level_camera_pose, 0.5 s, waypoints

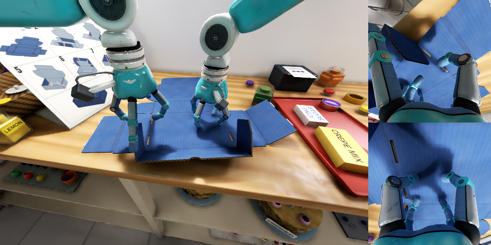R 70 257 315, -1 100 0, -75 -1 66, 62, tips 0 -38 123, 38 0 123, 0 38 123, -38 0 123. L -98 208 248, 1 100 -1, -100 1 -6, 41, tips 0 27 112, 97 0 108, 0 -27 111, -96 0 108. Base. Head 0 41. Camera 273, 0 66 75, 100 0 0
R517564329499600500425499566062t500500500i500500500m500500500r500500500 L476552312501600499400501494041t500500500i500500500m500500500r500500500 B500500500 E500500

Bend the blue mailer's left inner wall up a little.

R518568328500600500425500566062i512500501r490500502 L457543314512599499401512503040r501500501
